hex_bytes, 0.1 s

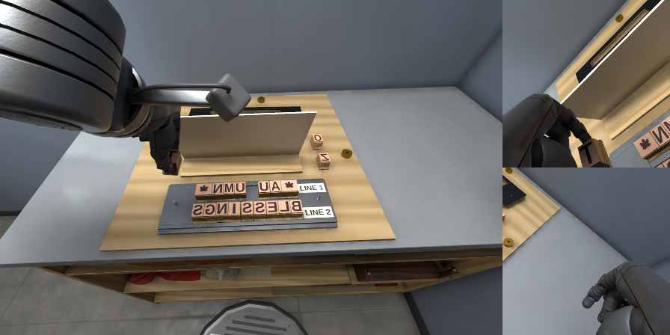R 436 165 191, 0 100 0, -5 0 100, 25, tips 15 19 124, 15 75 125, 6 43 74, -10 40 66, -22 39 60. L -134 240 221, -16 99 0, 4 0 -100, 14, tips 15 -27 124, 16 -67 125, 6 -45 63, -10 -43 56, -22 -42 51. Base. Head 7 42. Camera 1271, -1 77 63, 100 2 0

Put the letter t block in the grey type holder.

800800800800800800BDC8008008008008008008008008008008008008008008008FD7F58447FF7BC81AFFF800800800800800800800800800800800800800800800800800800800800
